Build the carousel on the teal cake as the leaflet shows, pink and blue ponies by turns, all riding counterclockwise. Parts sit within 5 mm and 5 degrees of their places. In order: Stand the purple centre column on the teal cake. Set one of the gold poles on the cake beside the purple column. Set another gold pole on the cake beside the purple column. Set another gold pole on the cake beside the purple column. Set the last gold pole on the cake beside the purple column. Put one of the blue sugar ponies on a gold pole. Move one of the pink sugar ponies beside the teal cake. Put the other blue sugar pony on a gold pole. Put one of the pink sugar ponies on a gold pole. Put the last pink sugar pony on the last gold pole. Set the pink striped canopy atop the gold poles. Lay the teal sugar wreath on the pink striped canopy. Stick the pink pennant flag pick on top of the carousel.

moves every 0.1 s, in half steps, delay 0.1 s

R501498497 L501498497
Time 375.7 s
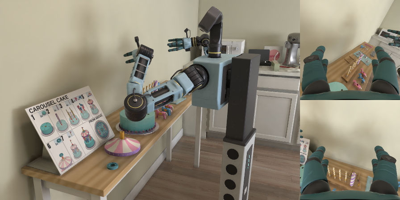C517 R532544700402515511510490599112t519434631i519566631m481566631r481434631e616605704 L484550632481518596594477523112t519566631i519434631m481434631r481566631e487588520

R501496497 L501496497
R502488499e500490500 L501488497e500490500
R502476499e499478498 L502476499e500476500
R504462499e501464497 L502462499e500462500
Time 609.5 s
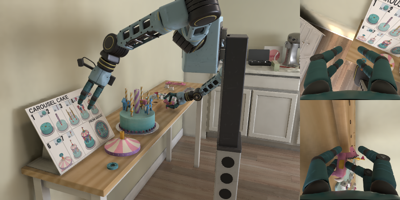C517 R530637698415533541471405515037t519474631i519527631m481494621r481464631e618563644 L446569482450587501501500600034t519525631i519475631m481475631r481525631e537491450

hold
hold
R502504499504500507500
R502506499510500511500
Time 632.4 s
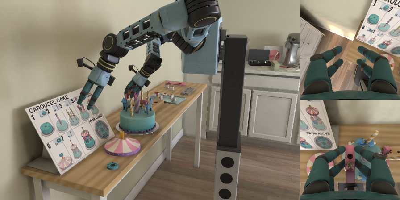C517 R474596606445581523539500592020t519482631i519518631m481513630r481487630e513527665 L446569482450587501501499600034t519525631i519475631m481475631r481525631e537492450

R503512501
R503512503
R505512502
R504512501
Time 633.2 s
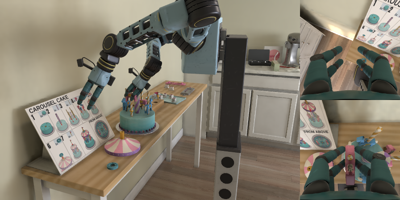C517 R475601606445580523539500592020t519482631i519518631m481513630r481487630e512529665 L446569482450587501501499600034t519525631i519475631m481475631r481525631e537492450

hold
hold
R504516501502500499500
R504534501
R506546500504500499500
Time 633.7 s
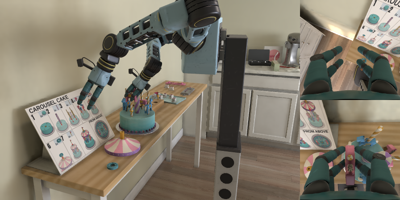C517 R475602606445580523539500592020t519482631i519518631m481513630r481487630e512530664 L446569482450587501501499600034t519525631i519475631m481475631r481525631e537492450

R506548500504500499500
R506548500504500499500
R506546500504500499500
R504536501
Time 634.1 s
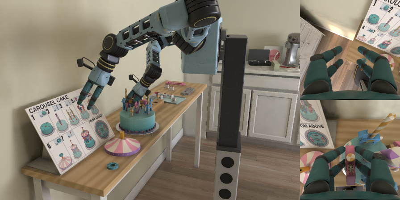C517 R475611606446580526539497592020t519482631i519518631m481514630r481487630e512535661 L446569482450587501501499600034t519525631i519475631m481475631r481525631e537492450

R504528501
R504522501
R504518501
R503518501
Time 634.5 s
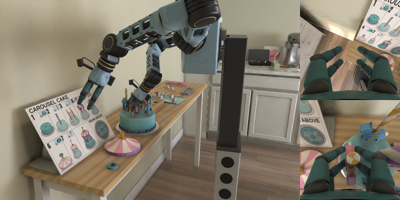C517 R475616606446580526539496592020t519482631i519518631m481514630r481487630e512538660 L446569482450587501501499600034t519525631i519475631m481475631r481525631e537492450

R503518501
hold
hold
hold
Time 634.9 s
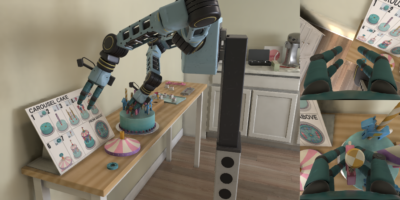C517 R475619606447580526539496592020t519482631i519518631m481514630r481487630e512539659 L446569482450587501501499600034t519525631i519475631m481475631r481525631e537492450

hold
Rt500496500i500503500m500509501r500491501
Rm500510501r500489501
Ri500503500m500508501r500491501
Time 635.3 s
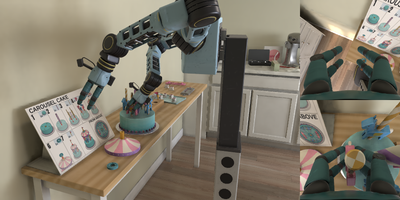C517 R475619606446580526539496592024t519479631i519520631m481519631r481481631e512539659 L446569482450587501501499600034t519525631i519475631m481475631r481525631e537492450

Rm500503500r500497500
hold
hold
R503468501 L509510520500510500500t500501500i500499500m500499500r500501500
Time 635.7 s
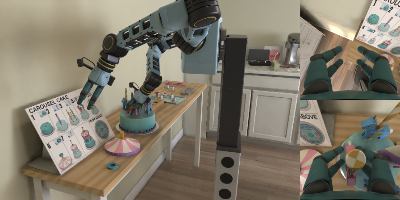C517 R475619606447580526539496592027t519478631i519521631m481522631r481478631e512539659 L446569482450587501501499600034t519525631i519475631m481475631r481525631e537492450

R503436501 L514524540500522500500
R503400501 L521538561500534500500
R503380501 L525548572500542500500
R503370503 L525552580500546500500
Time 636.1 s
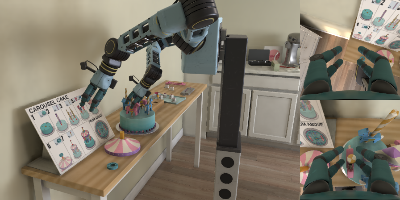C517 R476605606446580526539497592027t519478631i519521631m481522631r481478631e512532663 L448575490451587509518500598036t519526631i519474631m481474631r481526631e534494449

R503372508 L526552582500546500500
R505390528500502500500 L526552582499546498500
R508412554499504498500 L526552582499546498500
R510436590499506496500 L526554582499546498500
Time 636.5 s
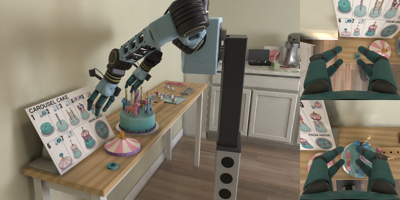C517 R476585610447581526539497592027t519478631i519521631m481522631r481478631e515521669 L452584504456587522544500590036t519526631i519474631m481474631r481526631e527500448

R510452615499506496500 L527554584500546500500
R511464630497506497500 L527552584500546500500
R512470635497506497500 L526552582500548500500
R516474634e635484572 L523552581500546500500
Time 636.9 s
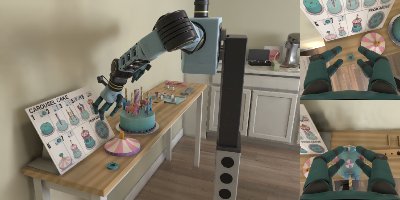C517 R477578631449582525542498591027t519478631i519521631m481522631r481478631e533516686 L456594519464588533567500574036t519526631i519474631m481474631r481526631e518511448

R518476633499506498500e638490558 L523554581500546500500
R522476632499506496500e643494546 L523554581500546500500
R526478633497506497500 L523552581500546500500
R532478631497506497500 L523552581500546500500
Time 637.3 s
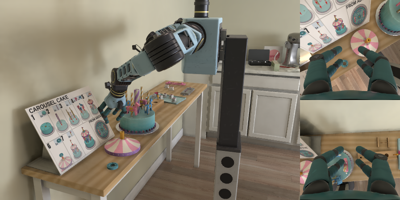C517 R480574656452584525545499589027t519478631i519521631m481522631r481478631e558515695 L460605535477588542587500549036t519526631i519474631m481474631r481526631e511526451

R540482630499506498500 L526554582498546501500
R550482627499506498500 L526554582498546501500
R557484624499506498500 L526554582500546500500
R566484619497506497500 L523552581500546500500
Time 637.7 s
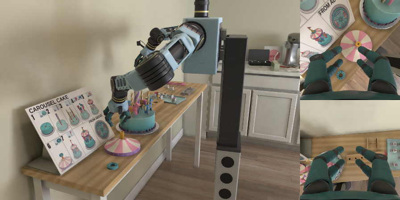C517 R487571676453585526547499588027t519478631i519521631m481522631r481478631e582519695 L464613548487588546596500527036t519526631i519474631m481474631r481526631e504541458

R574488612497506497500 L522550577500544500500
R584490602499506496500e603530456 L518542566500538500500
R588494590499506496500 L515532550500530500500
R578494568 L510518528
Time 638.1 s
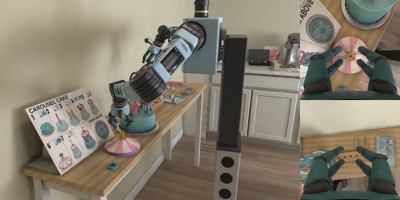C517 R502569697456586525550500586027t519478631i519521631m481522631r481478631e601524688 L467622561500588547600500501036t519526631i519474631m481474631r481526631e499552468

R563496548499504498500
R538498525
R518498511
hold
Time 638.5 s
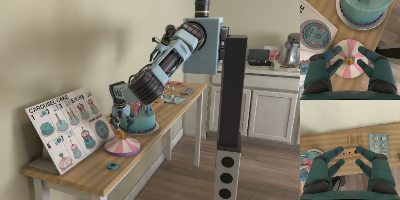C517 R509569702457586526551500586027t519478631i519521631m481522631r481478631e609525683 L468622562500588547600500500036t519526631i519474631m481474631r481526631e498553469

hold
hold
hold
hold
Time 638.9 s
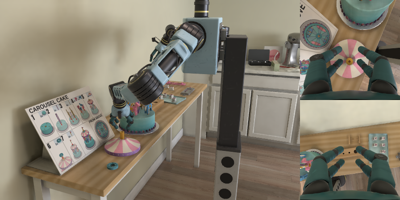C517 R509569702457587526551500586027t519478631i519521631m481522631r481478631e609525683 L467622562500588547600500500036t519526631i519474631m481474631r481526631e498553469

R502498495
L501500496
R501498496
hold
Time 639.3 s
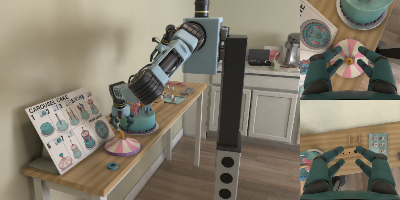C517 R509569701457587526551500586027t519478631i519521631m481522631r481478631e609525683 L467622562500588547600500500036t519526631i519474631m481474631r481526631e498553469

hold
hold
L501516497
L501534496
L501548496
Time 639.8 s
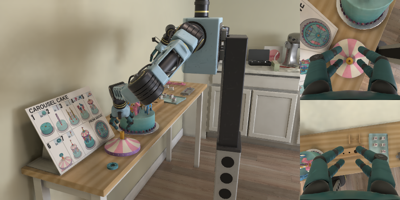C517 R509569701457587526551500586027t519478631i519521631m481522631r481478631e609525683 L467626561500588547600500500036t519526631i519474631m481474631r481526631e499554469

L501548497501502502500
L501542497
L501534497
L501520497
